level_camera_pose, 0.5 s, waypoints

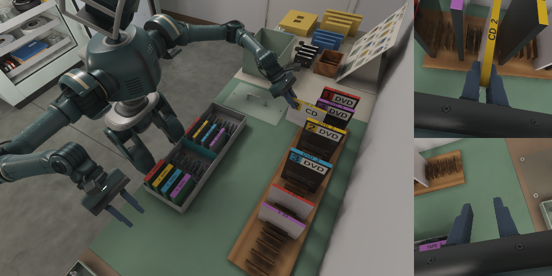R -229 599 218, 58 71 -41, -57 0 -82, 31. L 304 716 698, 56 70 -45, -63 1 -77, 10. Base. Camera 892, -6 79 61, 100 7 0
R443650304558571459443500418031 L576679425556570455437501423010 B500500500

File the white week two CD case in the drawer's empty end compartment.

L554674435540570441417500444000
